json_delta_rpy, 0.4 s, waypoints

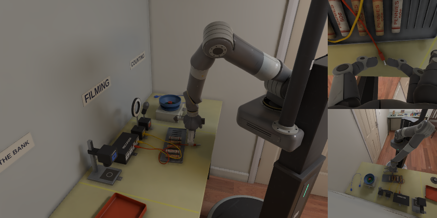R 379 206 39, 0 -6 -100, 62 -79 4, 22, tips 0 -24 158, 30 125 157, 0 22 160, -30 124 157. Base. Camera -378 960 834, 70 -52 -49, -60 -80 -1

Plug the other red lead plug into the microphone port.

{"arm": {"position": {"x": -2.6, "y": -1.1, "z": -36.2}, "rotation": {"roll": -0.1, "pitch": -0.1, "yaw": 2.8}, "grip": 0.15, "thumb": {"thumb_x": 0.0, "thumb_y": 0.1, "thumb_z": 0.0}, "index": {"index_x": 0.0, "index_y": -0.3, "index_z": -0.3}, "middle": {"middle_x": 0.0, "middle_y": 0.1, "middle_z": -0.1}, "ring": {"ring_x": 0.0, "ring_y": 0.1, "ring_z": -0.1}}, "base": {"forward": 0.2, "left": 0.0, "turn_left": 0.0}}
